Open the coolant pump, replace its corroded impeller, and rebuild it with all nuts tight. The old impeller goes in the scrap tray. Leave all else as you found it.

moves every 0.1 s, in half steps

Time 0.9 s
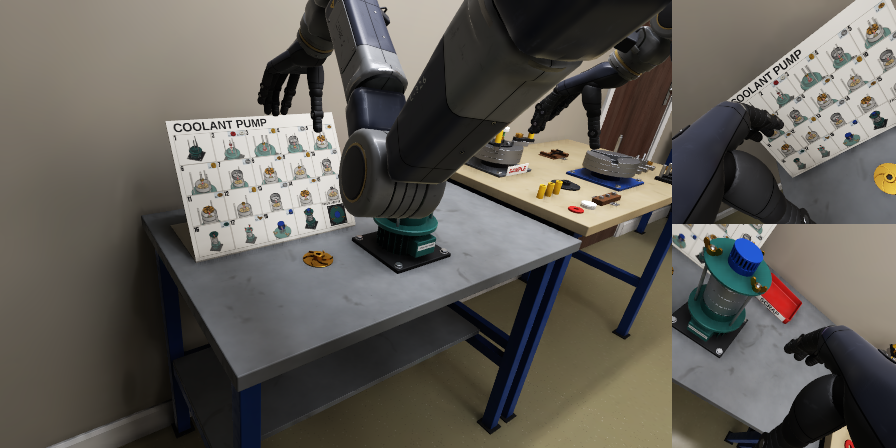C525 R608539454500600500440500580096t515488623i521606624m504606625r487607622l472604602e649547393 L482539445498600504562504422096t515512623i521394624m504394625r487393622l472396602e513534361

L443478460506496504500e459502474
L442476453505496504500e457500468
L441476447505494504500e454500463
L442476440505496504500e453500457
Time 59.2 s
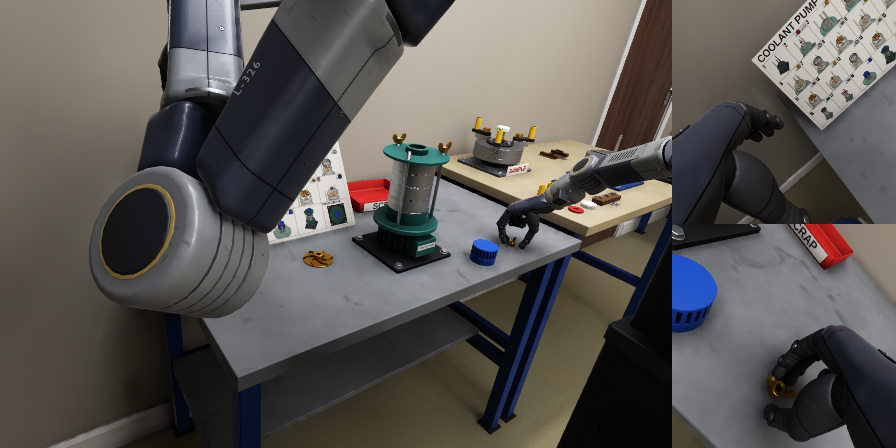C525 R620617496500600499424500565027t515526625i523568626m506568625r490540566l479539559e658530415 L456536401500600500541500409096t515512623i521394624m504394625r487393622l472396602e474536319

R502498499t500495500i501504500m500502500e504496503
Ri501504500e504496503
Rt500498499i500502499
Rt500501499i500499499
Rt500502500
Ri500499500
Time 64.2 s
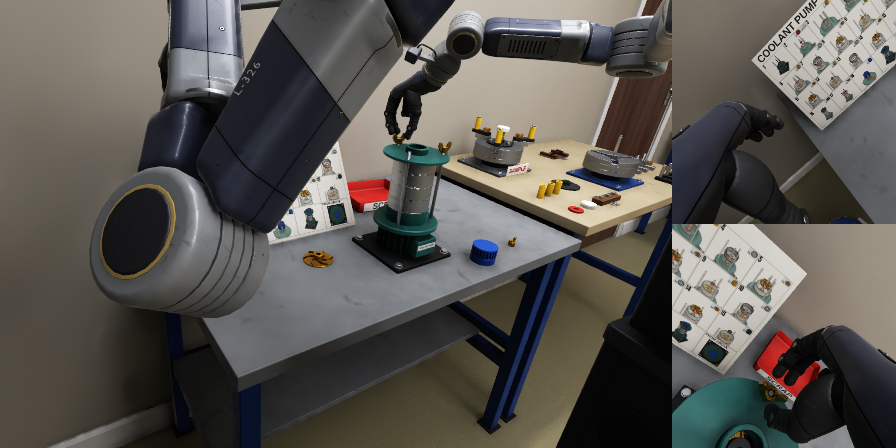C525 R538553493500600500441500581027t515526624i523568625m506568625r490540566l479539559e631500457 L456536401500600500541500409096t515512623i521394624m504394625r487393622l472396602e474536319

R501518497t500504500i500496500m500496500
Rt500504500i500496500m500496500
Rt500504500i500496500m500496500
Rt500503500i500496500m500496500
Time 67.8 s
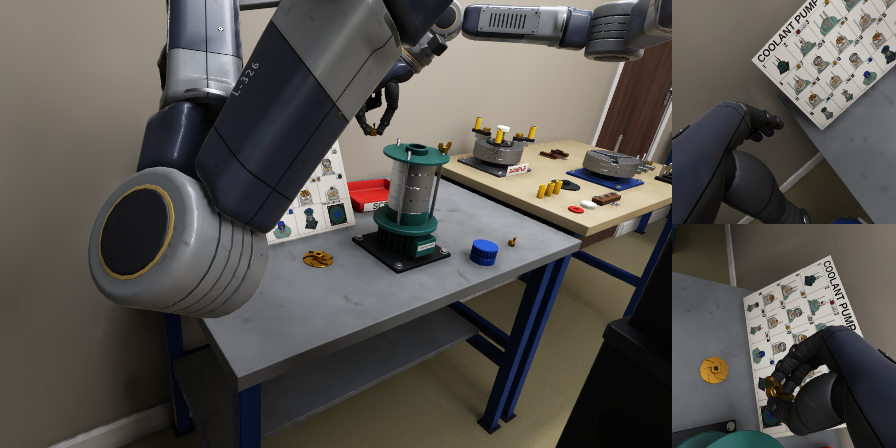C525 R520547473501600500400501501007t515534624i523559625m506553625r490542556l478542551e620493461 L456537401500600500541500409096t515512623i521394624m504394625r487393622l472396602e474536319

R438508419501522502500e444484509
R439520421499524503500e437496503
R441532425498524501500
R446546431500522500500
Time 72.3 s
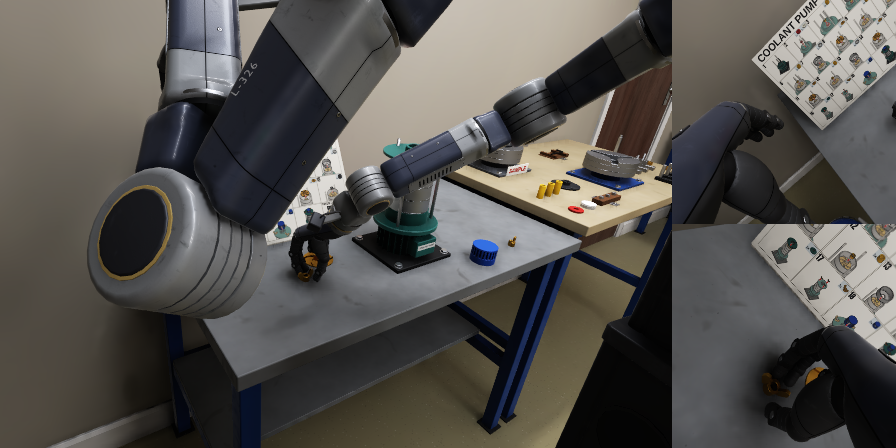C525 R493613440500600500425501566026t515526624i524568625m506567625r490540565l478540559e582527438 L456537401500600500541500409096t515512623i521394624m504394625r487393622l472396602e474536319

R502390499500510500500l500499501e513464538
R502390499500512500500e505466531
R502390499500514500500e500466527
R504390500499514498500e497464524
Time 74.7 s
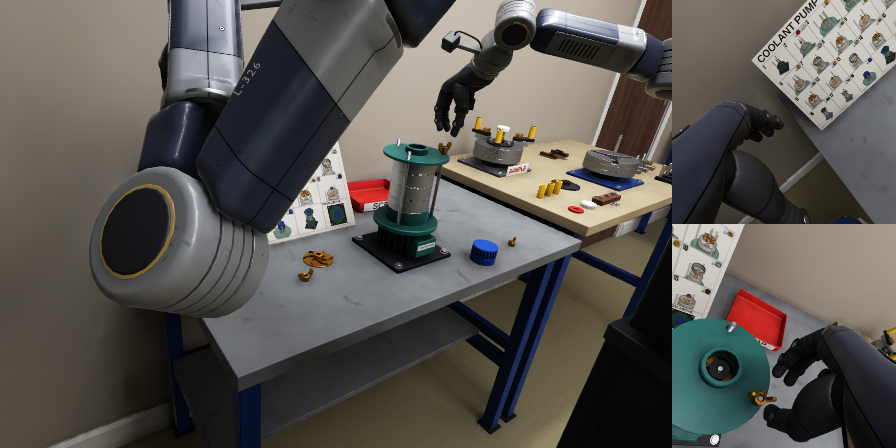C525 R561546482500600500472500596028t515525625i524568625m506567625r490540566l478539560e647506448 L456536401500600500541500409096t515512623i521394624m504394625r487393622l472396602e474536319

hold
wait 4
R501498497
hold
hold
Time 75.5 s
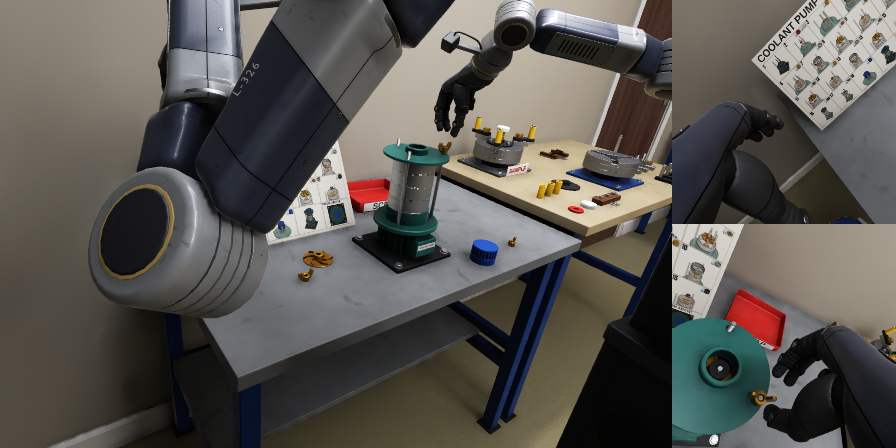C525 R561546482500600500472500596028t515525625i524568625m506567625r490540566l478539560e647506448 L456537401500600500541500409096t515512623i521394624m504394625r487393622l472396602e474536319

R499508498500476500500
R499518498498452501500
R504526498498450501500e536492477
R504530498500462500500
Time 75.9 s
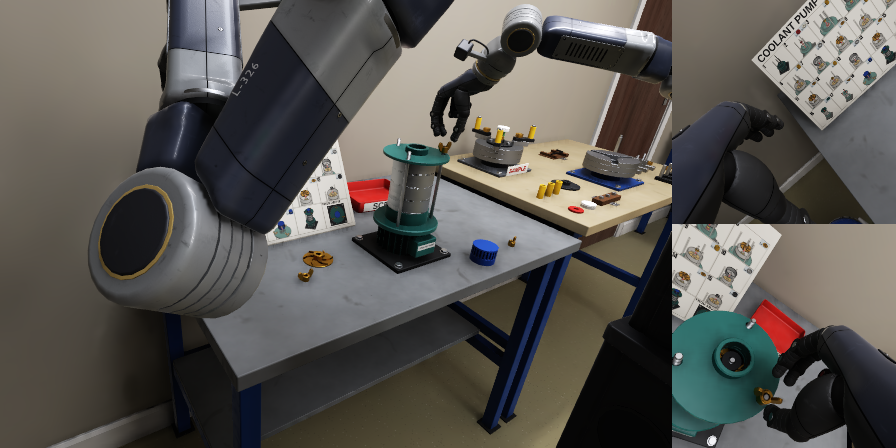C525 R561549482500600499448501585028t515525625i524568625m506567625r490540566l478539560e652505444 L456536401500600500541500409096t515512623i521394624m504394625r487393622l472396602e474536319

R502532499500480500500
R499532498t500506500i500496500m500496500
R501520497i500495500m500495500
Rt500506500i500495500m500495500
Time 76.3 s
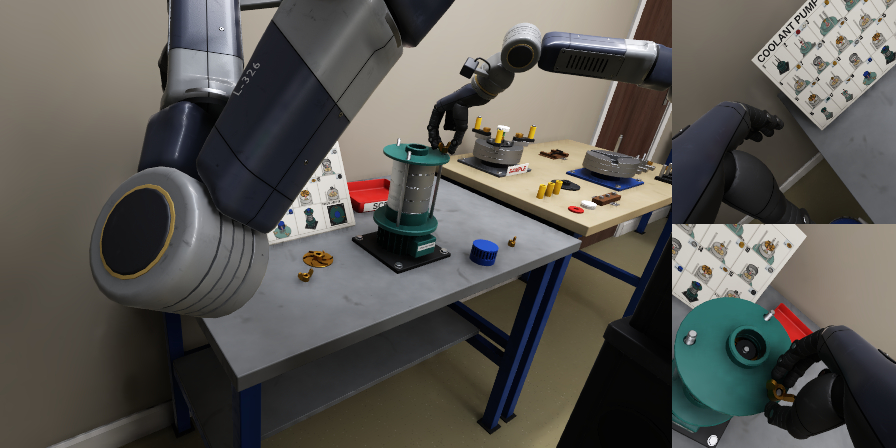C525 R561556482500600499440501580020t515529625i524565625m506564625r490540566l478539560e654507442 L456537401500600500541500409096t515512623i521394624m504394625r487393622l472396602e474536319

Rt500505500i500495500m500495500
Rt500505500i500495500m500495500
Rt500505500i500494500m500495500
Rt500500499i500496500m500495500
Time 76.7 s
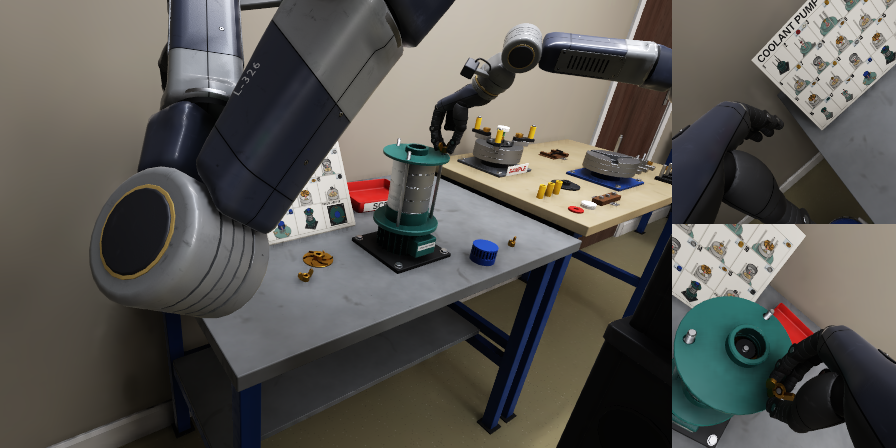C525 R561556482500600499440501580011t515533625i524560626m506559626r490540566l478539560e654507442 L456536401500600500541500409096t515512623i521394624m504394625r487393622l472396602e474536319

R499500498t500506498i499497499m500498499
Rt501514496i498496498m500497498r500500498l501501498
Rt502520493i498493497m500495496r500500497
Rt502520493m499493496r500500497l501501497
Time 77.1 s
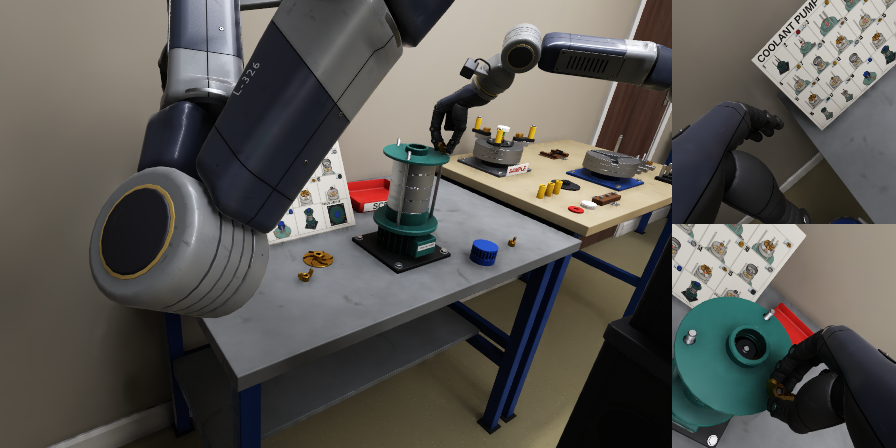C525 R561556481500600499440501580009t515534625i523559625m506558625r490540564l479539558e654507442 L456537401500600500541500409096t515512623i521394624m504394625r487393622l472396602e474536319

Ri499491497r500500497
Rt502518494r500500497l500500498
Rr500500497l500500498
Rr500500497l500500498
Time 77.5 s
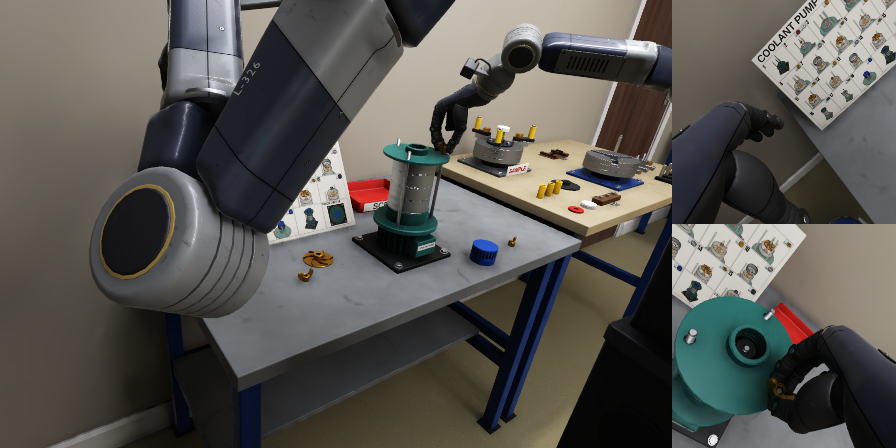C525 R561556481500600499440501580008t515535624i524559625m505558624r490540561l479540556e654507442 L456536401500600500541500409096t515512623i521394624m504394625r487393622l472396602e474536319

R502498499500494500500
R501500497500466500500r500501497l500501498
R501500497499436498500
R501498497498424501500e514448511
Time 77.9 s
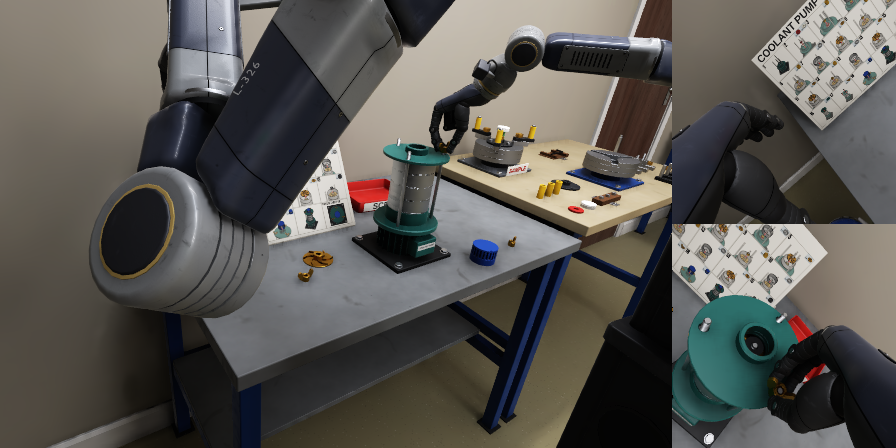C525 R561556481501600499422502563008t515536624i524559625m505558624r490541557l478541553e656503442 L456536401500600500541500409096t515512623i521394624m504394625r487393622l472396602e474536319

R501498497499424503500r499501499l500501498
R499496498501424502500
R499496498500420500500
R499496498500416500500r500502499
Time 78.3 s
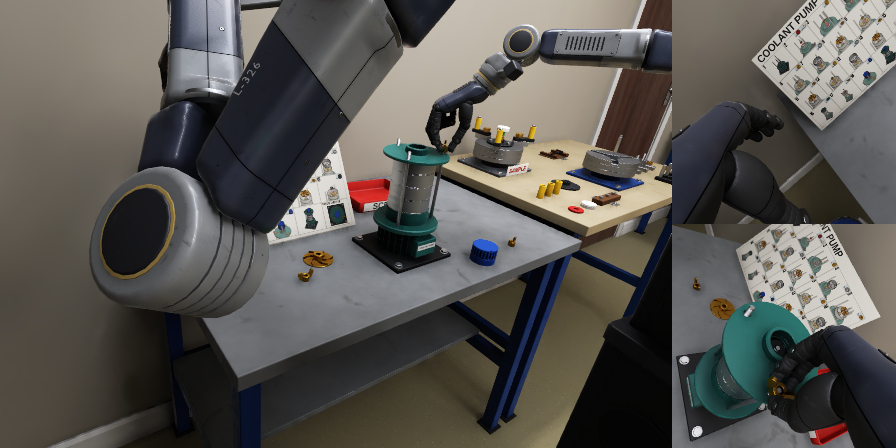C525 R561555482502600499400502509008t515536624i525559626m505558624r490542556l478542551e654499445 L456536401500600500541500409096t515512623i521394624m504394625r487393622l472396602e474536319

R499486498499432503500e464502525
R501470497499466503500e482484518
R488460481500496500500
R462462452502512499500
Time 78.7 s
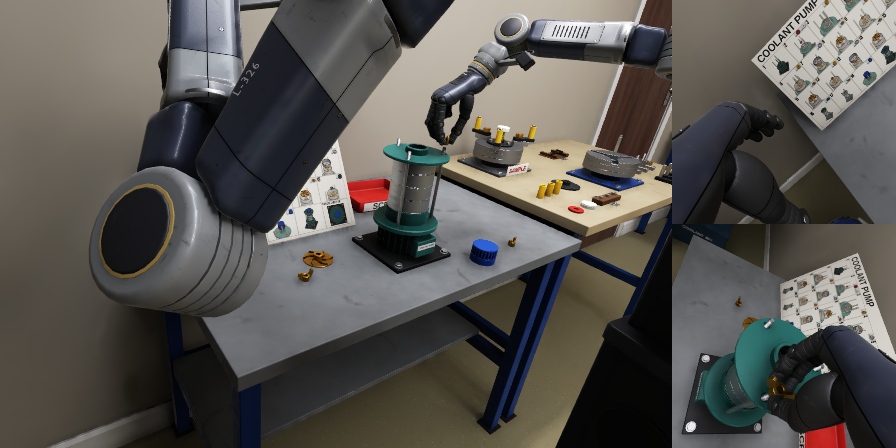C525 R560550480501600499402501480007t515536624i525559626m505558624r490543556l478542551e650498449 L456537401500600500541500409096t515512623i521394624m504394625r487393622l472396602e474536319

R445472432502518499500
R436488423500518500500i497490496e483482515
R432498420500518500500e473480521
R431500419500520500500e465482525
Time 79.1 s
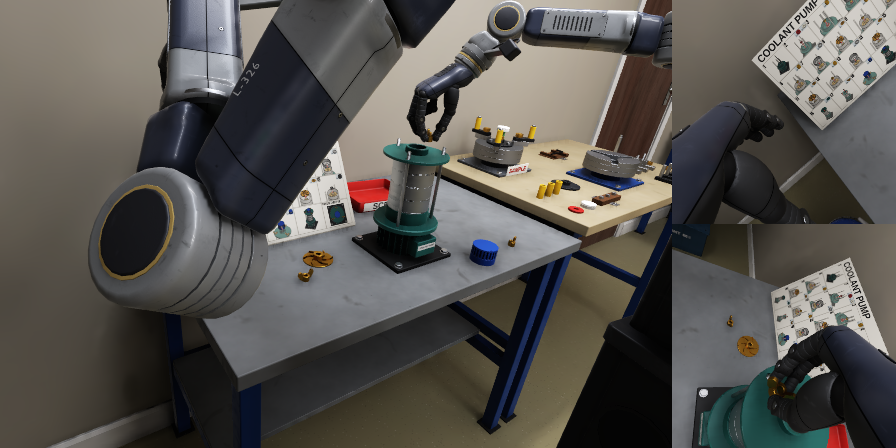C525 R546547465502600500400501493008t515536624i524559625m505558624r490543556l478542551e647494452 L456536401500600500541500409096t515512623i521394624m504394625r487393622l472396602e474536319

R431500419498520501500e449486528
R433500418498520501500e439492529
R434504419500520500500t501514495i499491497m501494498e427500529
R434508419501518502500t501512496i499492497m501496498e418512524
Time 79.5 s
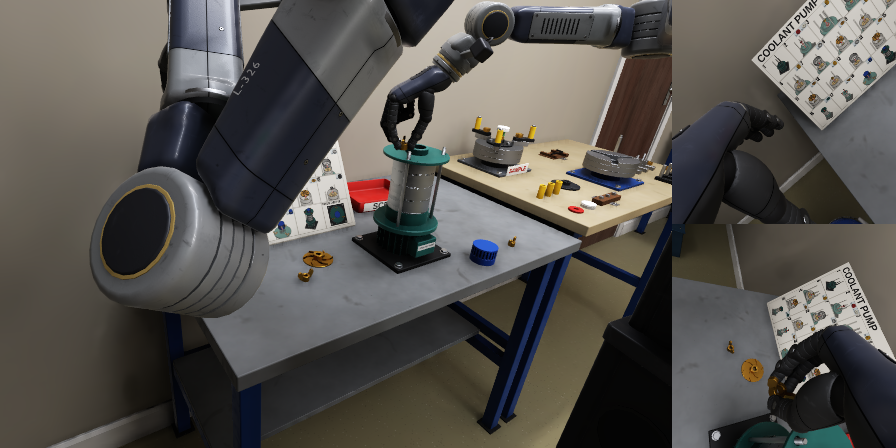C525 R533547449502600499400502506008t515536624i524559625m505558625r490543556l478542551e633491459 L456537401500600500541500409096t515512623i521394624m504394625r487393622l472396602e474536319

R434514419501518502500m501495498e410526517
R435524421500520500500m500495498e399536509
R439536426500520500500e400546498
R445548432500520500500e405554486
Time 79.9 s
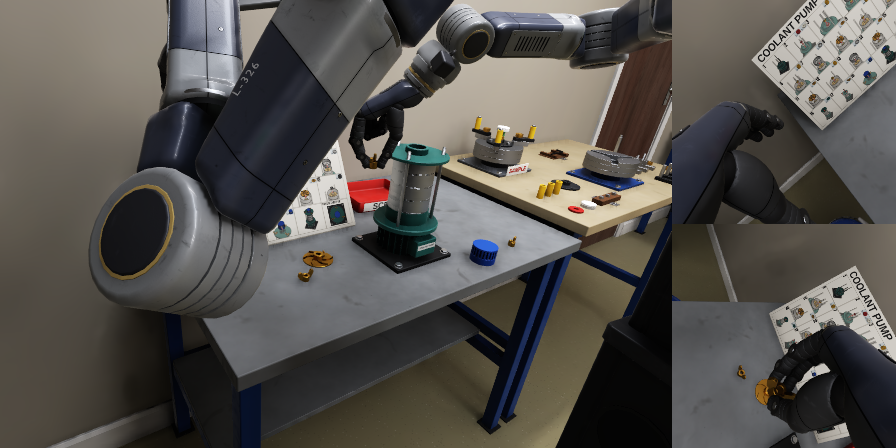C525 R516553430502600499402502522008t515535624i524559625m506558625r490543556l478542551e612499461 L456537401500600500541500409096t515512623i521394624m504394625r487393622l472396602e474536319

R450562438499522503500t501514496m500494498e416558476
R457576448501522502500t502516495i498491497m500493498
R467586458501522502500t502517494i497490497m499492497
R477594469500522500500e463564458
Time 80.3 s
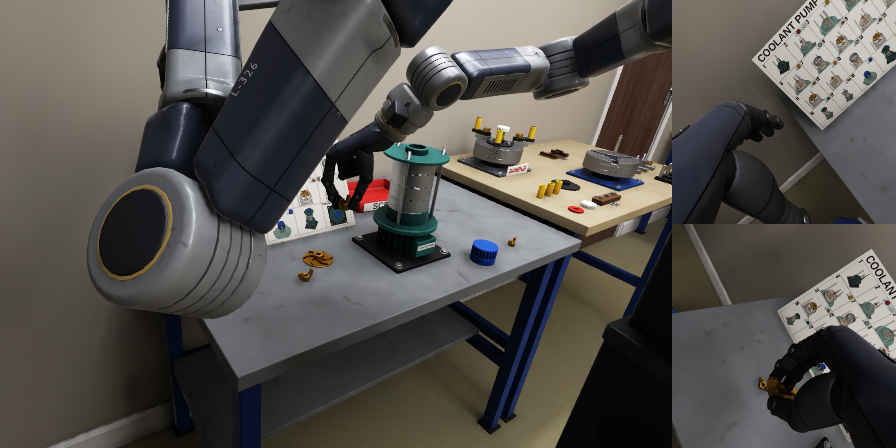C525 R506569419501600499407501537008t515536625i524559625m506558626r490543556l478542551e596513454 L456537401500600500541500409096t515512623i521394624m504394625r487393622l472396602e474536319

R488598481500522500500e476558458
R495602491501522502500i498489496e488556459
R502604495501522502500e493554456
R503602496501522502500e492550454
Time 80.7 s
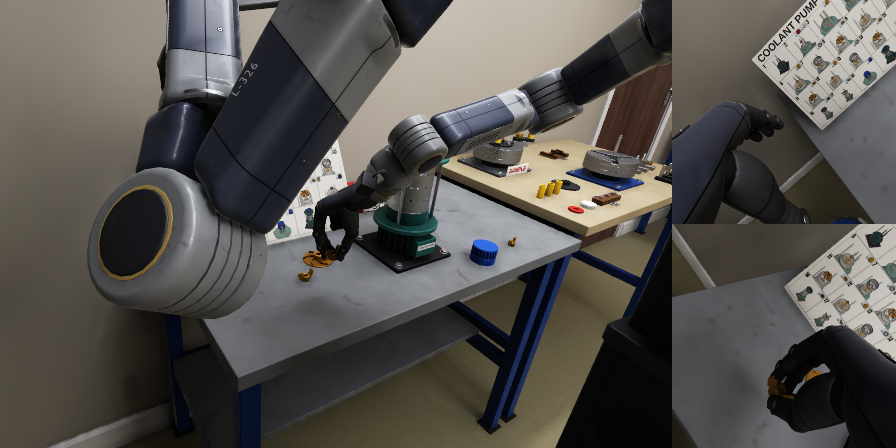C525 R504592416501600499415502553008t516536624i524559626m505558625r490543556l478542551e592525444 L456537401500600500541500409096t515512623i521394624m504394625r487393622l472396602e474536319

R502602499500522500500e490546454
R503600501500522500500e487542453
R504580500501518502500e489532461
R504550498
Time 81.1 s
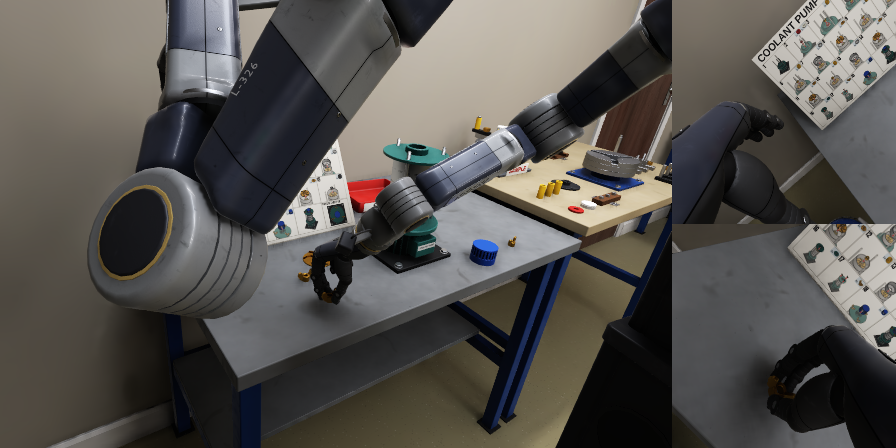C525 R504613416501600499424502565008t516536624i524559626m505558625r490543556l478542551e589534434 L456537401500600500541500409096t515512623i521394624m504394625r487393622l472396602e474536319

R502524499
Rt500514495i498490496m501494497
Rt500511496i499492497m501495497
hold
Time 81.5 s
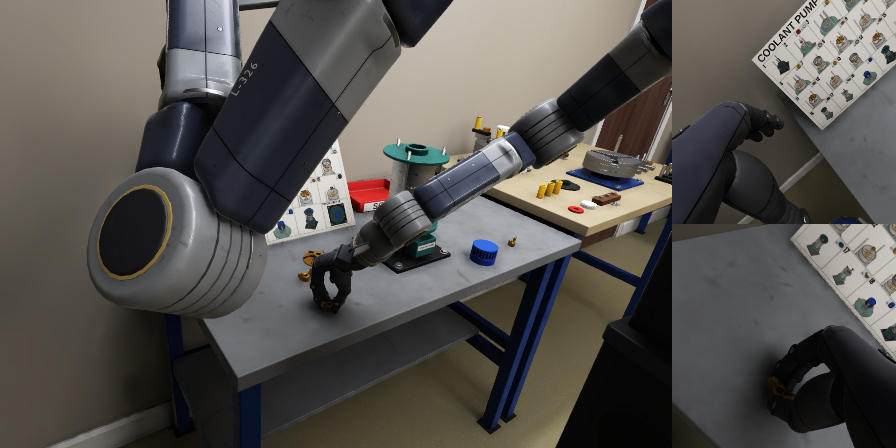C525 R504617416501600499425501566008t515535624i524559625m506558625r490543556l478542551e589535433 L456537401500600500541500409096t515512623i521394624m504394625r487393622l472396602e474536319

Rm500495498
Rt500513496
R503498501
hold
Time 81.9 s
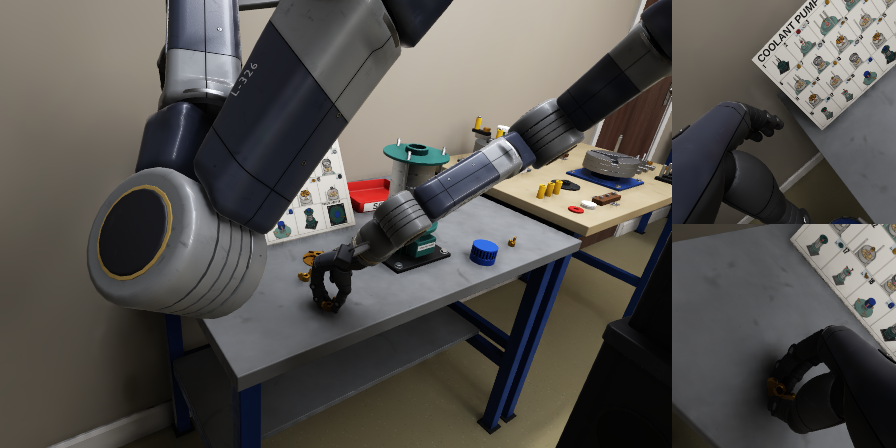C525 R504616416501600499424501566008t515535624i524559625m507558625r490543556l478542551e589535433 L456537401500600500541500409096t515512623i521394624m504394625r487393622l472396602e474536319

R501498502t501514496
Ri498492497m499494497
Rt502514495
hold
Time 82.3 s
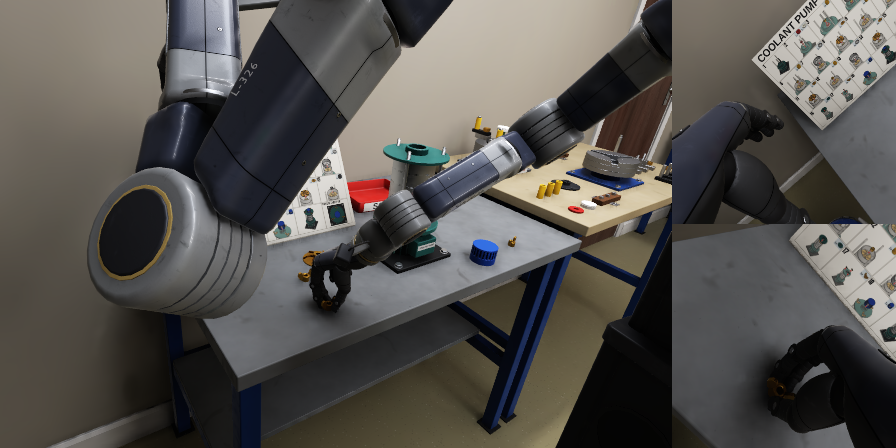C525 R504616416501600499424501566008t515535624i524558625m506558625r490543556l478542551e589535433 L456537401500600500541500409096t515512623i521394624m504394625r487393622l472396602e474536319

hold
R504502498
R504504498
hold
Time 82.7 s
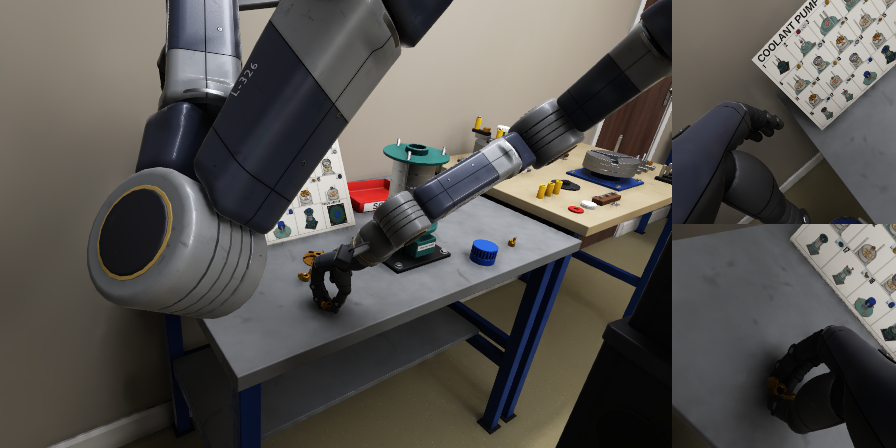C525 R504617416500600499424501566008t515535624i524558625m506558625r490543556l478542551e589535433 L456537401500600500541500409096t515512623i521394624m504394625r487393622l472396602e474536319

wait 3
R502500499t501507498i499496499m500497499
Rt500499500i500499500m500499500
Rt500499500i500502500m500502500
Rt500498500i500503500m500503500
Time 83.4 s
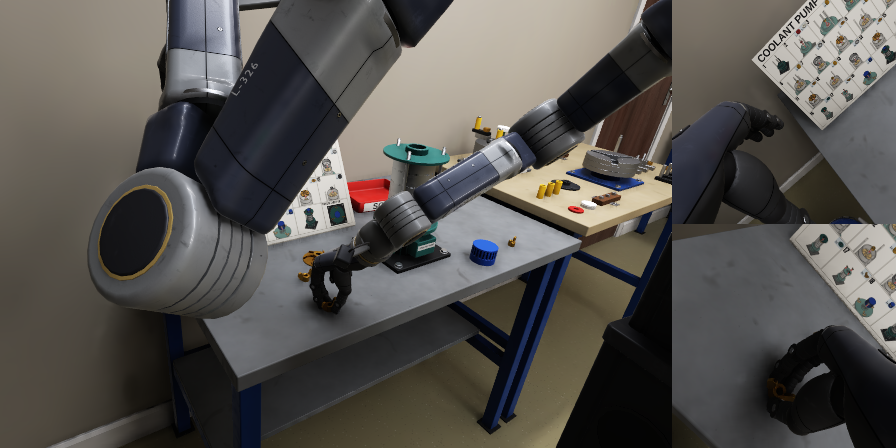C525 R504617416500600499424501566011t515533624i525559625m506559625r490543556l478542551e589535433 L456537401500600500541500409096t515512623i521394624m504394625r487393622l472396602e474536319

Rt500497500i500505500m500504500
Rt500492500i500508500m500508500r500499502l500499501
Rt500491500i500509500r500496504l501497503
Rt500492500i499508500r500499505l501498505
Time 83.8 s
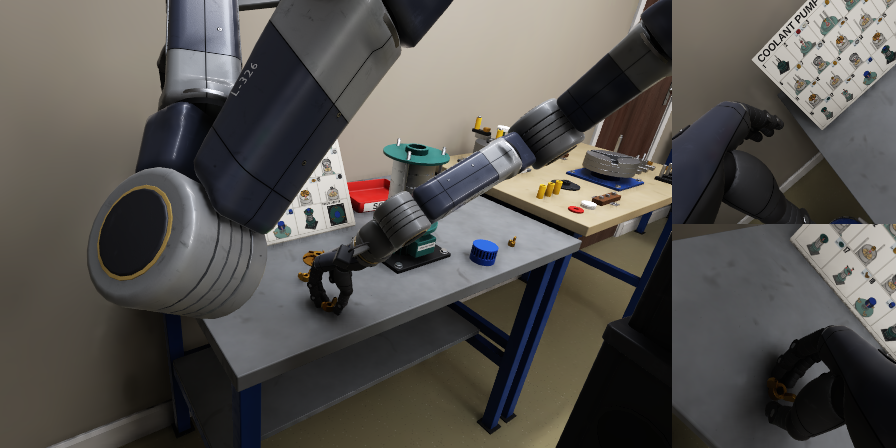C525 R504617416501600499424501566021t515529624i524565625m506565625r490542557l478541551e589535433 L456537401500600500541500409096t515512623i521394624m504394625r487393622l472396602e474536319

Rr500499503
Rt501500500r500501504l500500502
Rt500502500i500500501r500499505l500500504
Rt500506499i500499500m500499500
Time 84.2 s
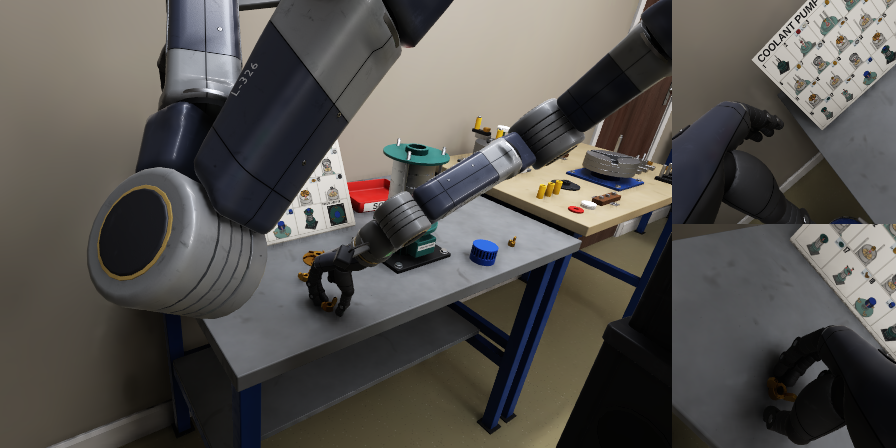C525 R504617416500600499424501566030t515524624i523570625m506567625r490541563l478539557e589535433 L456537401500600500541500409096t515512623i521394624m504394625r487393622l472396602e474536319

Rt501512497i500496499m500495498r499500500l501500500
Rt502517495i499493498m500492497r500500497l501501497
Rt501513497m500494498
Rt499490503i501502501m500505502r500500502l500500502
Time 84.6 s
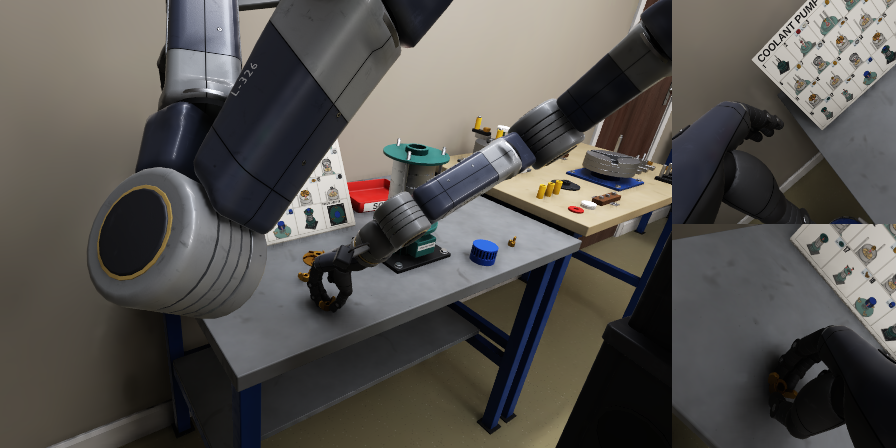C525 R504617416501600499424501566010t517538621i523565624m506562623r490540562l479540556e589535433 L456537401500600500541500409096t515512623i521394624m504394625r487393622l472396602e474536319

Rt498485504i501503502m501507503r500500502l500499503
R502496499t499486503m501507503r500500502
R502496499t500496501m500502501r500500502l500500501
R502496499t500499500i500503500m500504500
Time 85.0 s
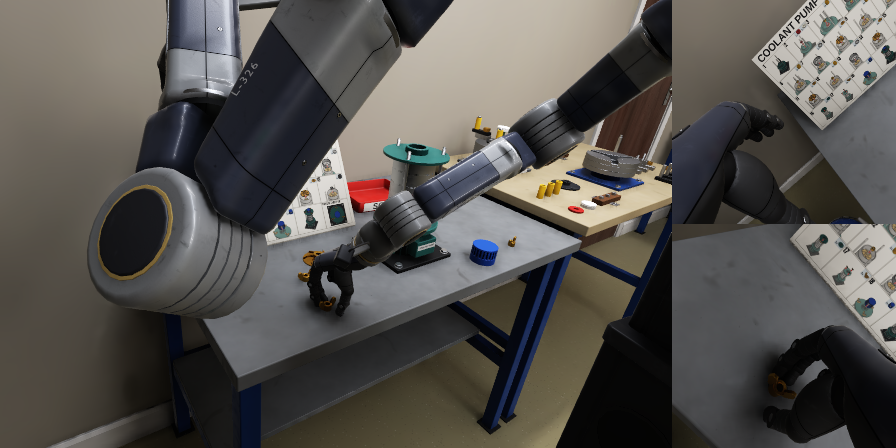C525 R504617416501600499424501566030t515523625i524568626m507568626r490540565l479539559e589535433 L456537401500600500541500409096t515512623i521394624m504394625r487393622l472396602e474536319

Ri500502500r500500501
R503498501m500501500
Rm500499500
hold
hold
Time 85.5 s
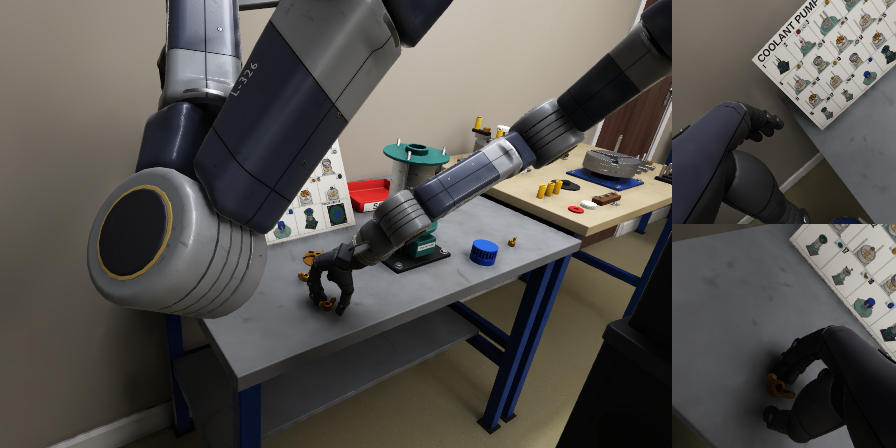C525 R504616416501600499424501566031t515524625i524570626m506570626r490540566l478539559e589535433 L456537401500600500541500409096t515512623i521394624m504394625r487393622l472396602e474536319

R502454499t500496500i500504500m500504500
R502410499500502500500t500488500i500512500m500512500e507476530
R503394501500504500500t500487500i500513500m500513500e501470533
R502394499500506500500e497472529
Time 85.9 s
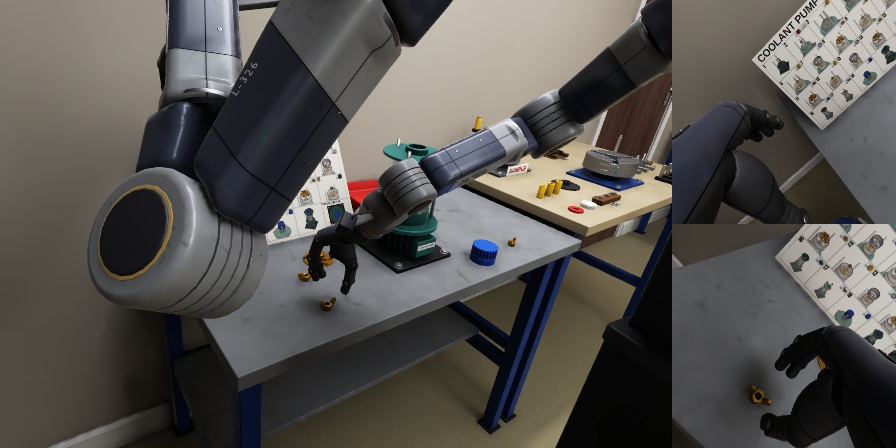C525 R504601416500600499426501567051t515514625i524581626m506580626r490540566l478539559e590531438 L456537401500600500541500409096t515512623i521394624m504394625r487393622l472396602e474536319

R503394501500506500500e492474524
R504396503499506498500e491474522
R508396507499506498500e491472522
R512398514500506500500e494468523
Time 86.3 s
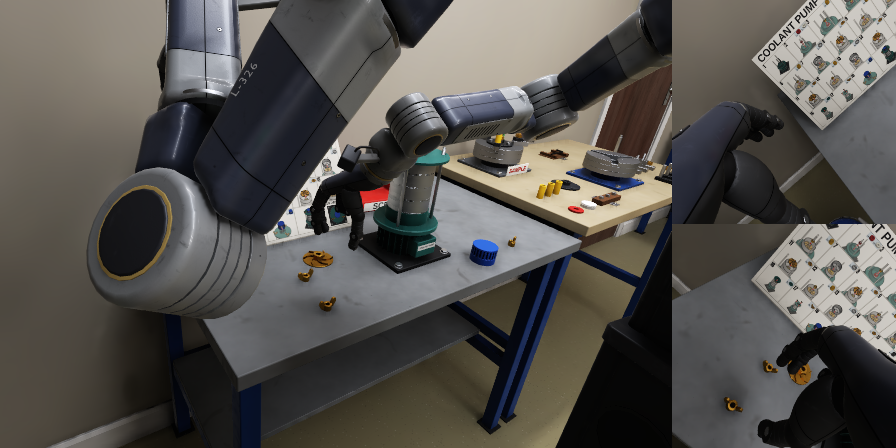C525 R504581417500600498429501570059t515510625i524584626m506584626r490540566l478539559e589525443 L456537401500600500541500409096t515512623i521394624m504394625r487393622l472396602e474536319

R520402526502506499500e505468527
R529408539500508500500e515468528
R535418551500506500500
R543430561500506500500
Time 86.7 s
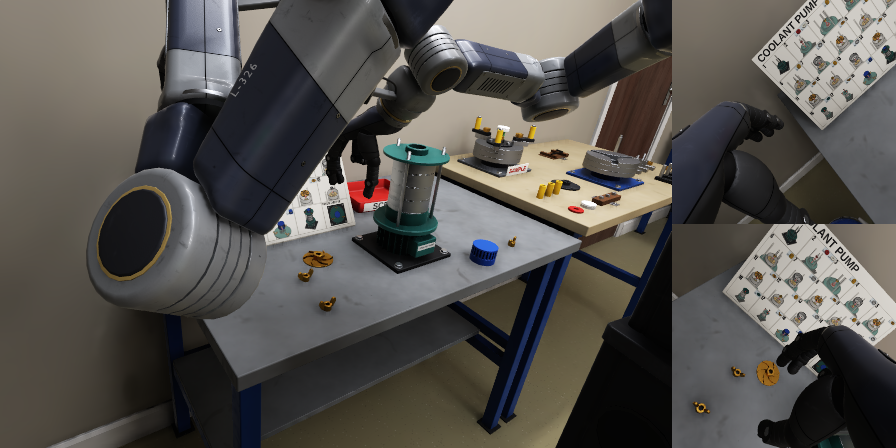C525 R510558425500600499433501574059t515510625i524584626m506584626r490540566l478539559e593519450 L456537401500600500541500409096t515512623i521394624m504394625r487393622l472396602e474536319

R550446571500506500500
R554458578500506500500e570478522
R556470582499506498500e574480516
R556480583502506499500e579486509
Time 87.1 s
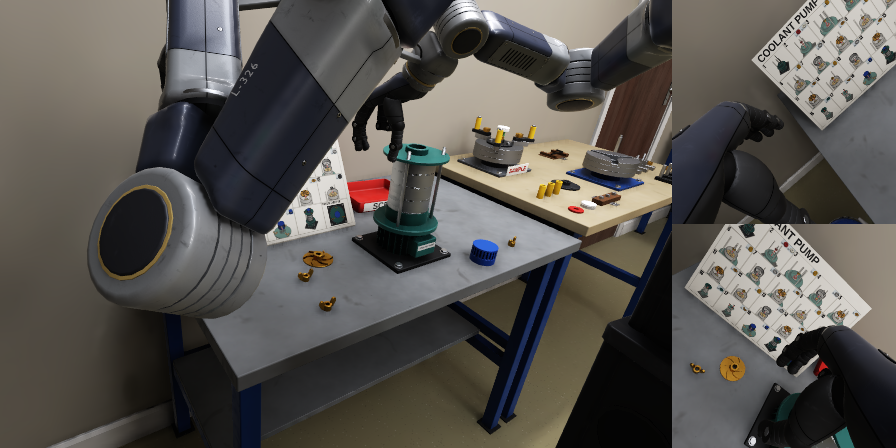C525 R521548442500600499436501577059t515510625i524584626m506584626r490540566l478539559e608515454 L456537401500600500541500409096t515512623i521394624m504394625r487393622l472396602e474536319

R559488584502506499500e581490501
R560494586500506500500e578492494
R558498587500508500500e574492491
R559498584500508500500e568492488
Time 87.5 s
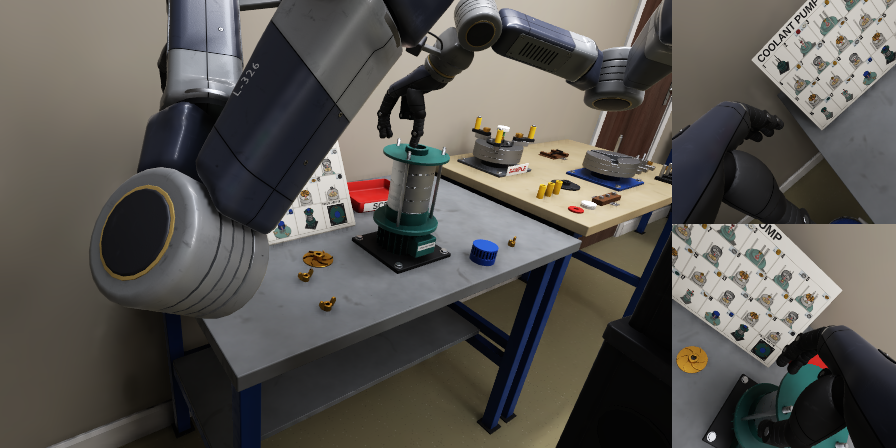C525 R533547462500600499440501580059t515510625i524584626m506584626r490540566l478539559e626513453 L456537401500600500541500409096t515512623i521394624m504394625r487393622l472396602e474536319

R559498584500506500500e560492485
R556500582502506499500e554494486
R543500561e537494490
R525498535501504502500
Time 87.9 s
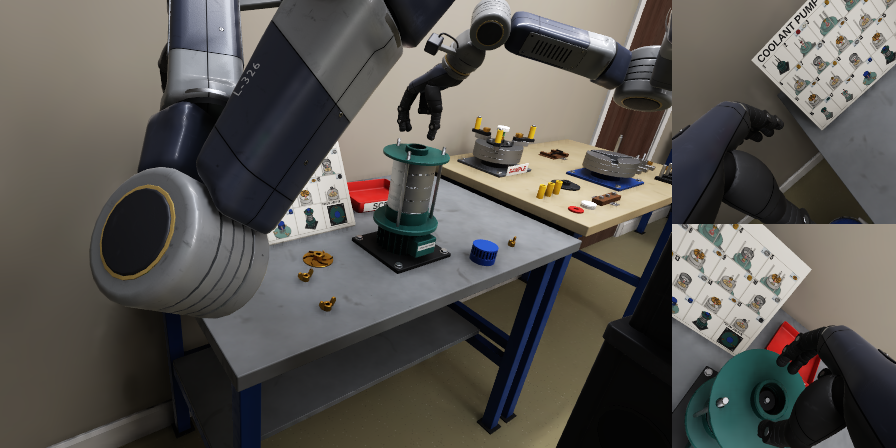C525 R545547479501600499443501582059t515510625i524584626m506584626r490540566l478539559e637511450 L456537401500600500541500409096t515512623i521394624m504394625r487393622l472396602e474536319

R509498513
hold
hold
hold
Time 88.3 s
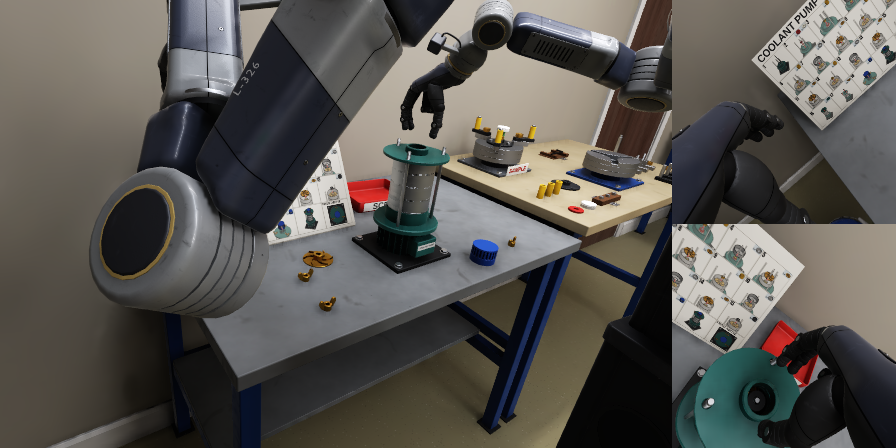C525 R546547481500600499444500583059t515510625i524584626m506584626r490540566l478539559e638511450 L456537401500600500541500409096t515512623i521394624m504394625r487393622l472396602e474536319

hold
hold
hold
R503500496
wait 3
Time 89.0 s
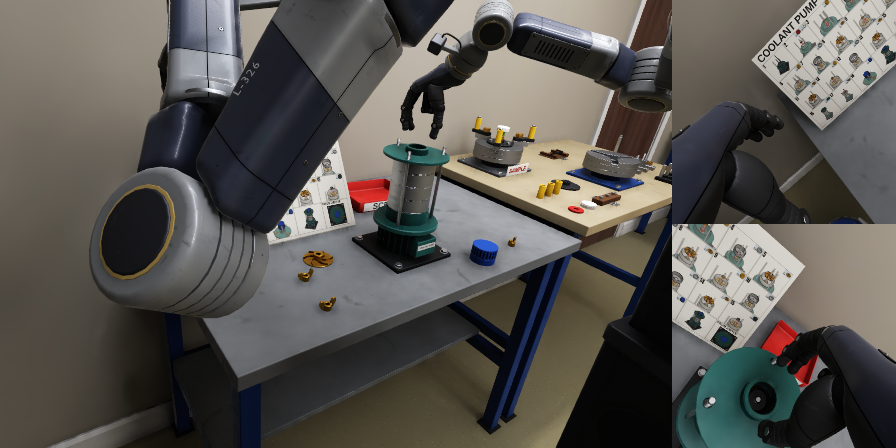C525 R546547480500600499444500583059t515510625i524584626m506584626r490540566l478539559e638511450 L456537401500600500541500409096t515512623i521394624m504394625r487393622l472396602e474536319

R501522497502498499500
R499546498
R499546498
R501534497500500500500
